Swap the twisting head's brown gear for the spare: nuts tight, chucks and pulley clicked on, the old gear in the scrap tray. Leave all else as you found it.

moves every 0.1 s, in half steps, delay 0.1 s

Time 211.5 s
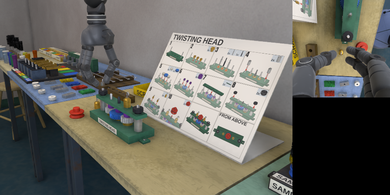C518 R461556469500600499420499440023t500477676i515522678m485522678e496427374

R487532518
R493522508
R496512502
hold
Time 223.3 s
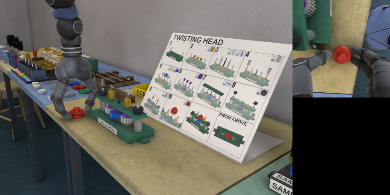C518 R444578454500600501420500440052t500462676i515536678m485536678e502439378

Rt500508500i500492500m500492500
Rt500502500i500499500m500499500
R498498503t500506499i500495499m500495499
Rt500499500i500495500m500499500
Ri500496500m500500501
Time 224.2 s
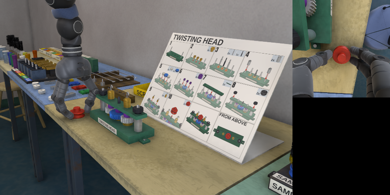C518 R444578455500600501420500440043t500466676i515531678m485533679e502439378

Rt500514496
R497490501m500488497
R497474501i500489497
R500454500
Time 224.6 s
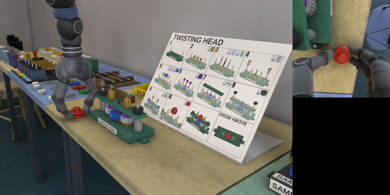C518 R444578455500600501420500440040t500469676i515530678m485532678e502439378

R505436496e491460472
R517422491498500499500e492450457
R533412482e499448437
R552414472e508454422
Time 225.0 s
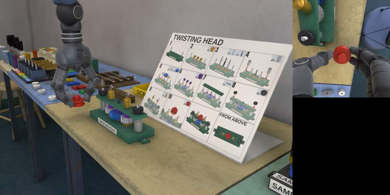C518 R446566454500600501420500440039t500469676i515529678m485532678e500430372

R567420467e510458414
R577432461e513468411
R584444458e516476410
R585462456e517488420
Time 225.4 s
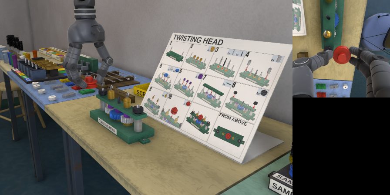C518 R460549447500600500420500440039t500469676i515529678m485532678e502421354

R585484456e519500430
R568510465e520512452
R549530475498500499500
R526536487
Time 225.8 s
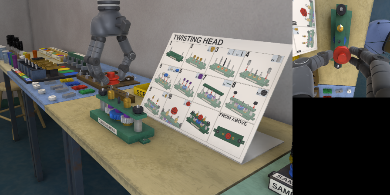C518 R477546438500600500420500440039t500469676i515529678m485532678e506420339

R510534494
R501520498
hold
hold
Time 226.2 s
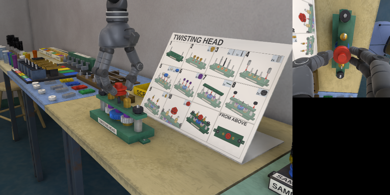C518 R481553436500600500420500440039t500469676i515529678m485532678e509425338

hold
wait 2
R498500499
R498502499
R498504499
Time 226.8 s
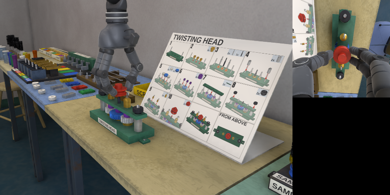C518 R481553436500600500420500440039t500469676i515529678m485532678e509425338

R497506501
R497508501
R497508501
R498508499
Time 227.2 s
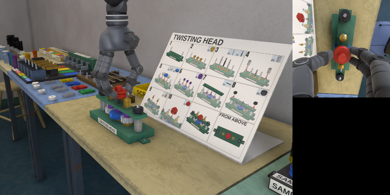C518 R481555436500600500420500440039t500469676i515529678m485532678e510426339

R497508501
R497508501
R497508501
R497508501
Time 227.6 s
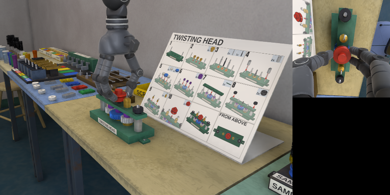C518 R481557436500600500420500440039t500469676i515529678m485532678e511427340

R497508501
R497508501e502504504
R497506501
R497496501
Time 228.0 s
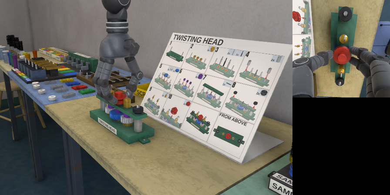C518 R481559436500600500420500440039t500469676i515529677m485532678e511428340

hold
hold
hold
R497498501
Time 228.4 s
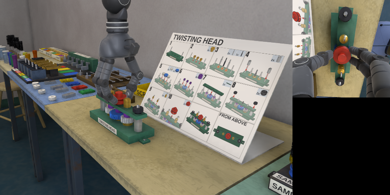C518 R481559435500600500420500440039t500469676i515529677m485532678e511428340

hold
Rt500518494i500486496m500486497
R497502501t500528490i500479493m500479494
R497508501t500529488i500477492m500477493
R497512501t500530488i500476492m500476493
R497516501
R497520501t500529489
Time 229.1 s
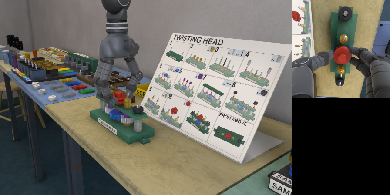C518 R481559436500600500420500440038t500470675i515529677m485532678e511428340

R498524499i500477493
R498528499
R498530499
R499498502
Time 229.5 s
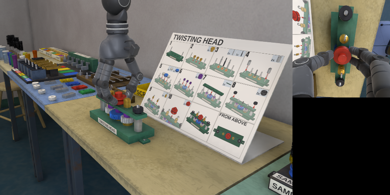C518 R481560436500600500420500440038t500470675i515529677m485531677e512429341

R498498499
hold
hold
hold
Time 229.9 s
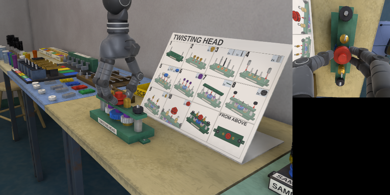C518 R481560436500600500420500440038t500470675i515529677m485532678e511429340

hold
R497496501
R497492501
R497492501
hold
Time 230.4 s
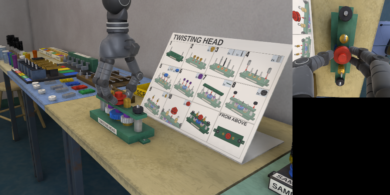C518 R481559436500600500420500440038t500470675i515529677m485532678e511429340

hold
hold
Rt500515496i500488497m500487497
R498494499t500499500i500499500m500499500
Rt500499500i500501500m500501500
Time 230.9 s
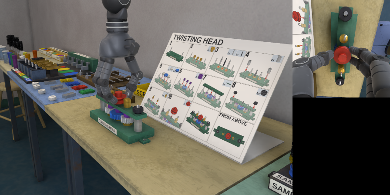C518 R481559436500600500420500440038t500470676i515530677m485532678e511428340

R497494501t500498500i500503500m500503500
R497494501t500498500i500504500m500504500
R497490501t500492500i500508500m500508500
R497480501t500487500i500513500m500511500
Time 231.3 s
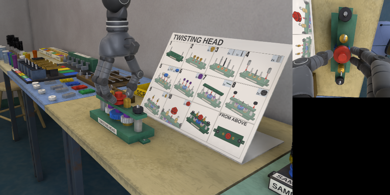C518 R481558436500600500420500440045t500467676i515533678m485535678e511428340

R496464500t500488500
R488448493
R477436487e481464473
R469428482e476458470
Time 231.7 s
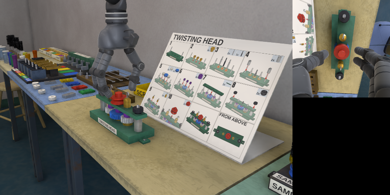C518 R480552435500600500420500440068t500454676i515544678m485545678e509424337

R465426480e477458468
R467436481e482468471
R472450484e484476475
R481464489e489484482
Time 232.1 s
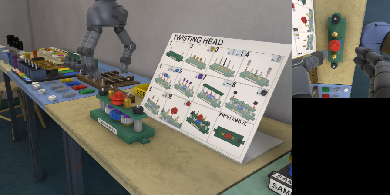C518 R474537431501600500420501440070t500453676i515545678m485546678e504416331

R486474492
R492486498
hold
hold
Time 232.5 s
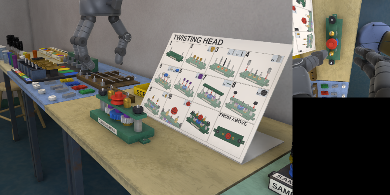C518 R471532429500600500420500440070t500453676i515545678m485546678e502412328

hold
hold
hold
hold
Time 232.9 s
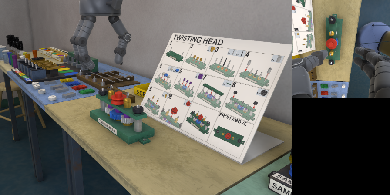C518 R471532429500600500420500440070t500453676i515545678m485546678e502413328

hold
hold
hold
hold
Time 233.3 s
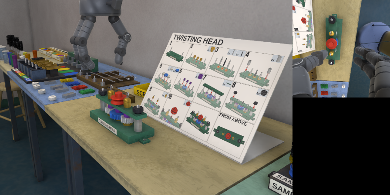C518 R471532429500600500420500440070t500453676i515545678m485546678e502413328

done
